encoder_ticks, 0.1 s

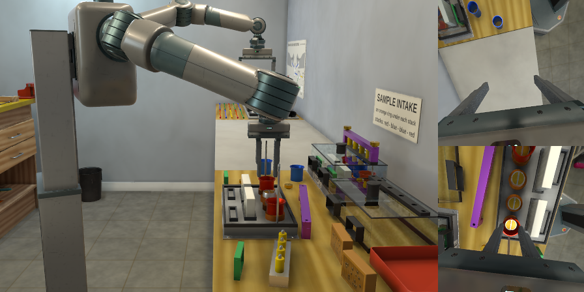R joints 62 51 -80 118 69 -88 -1, 504 -257 98, 0 0 -100, -92 40 0, 41. L joints 111 28 -123 66 116 -78 93, 750 275 327, 0 0 -100, -89 46 0, 128. Torso joints 864. Base. Camera -164 -1388 483, 39 89 -22, 92 -40 0
2751,2626,1140,3389,2830,1052,2042,41,3313,2369,652,2804,3371,1161,3106,128,864,0,0,2048

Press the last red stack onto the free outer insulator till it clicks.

2743,2624,1136,3382,2821,1060,2039,41,3313,2368,652,2804,3371,1161,3106,128,864,0,0,2048
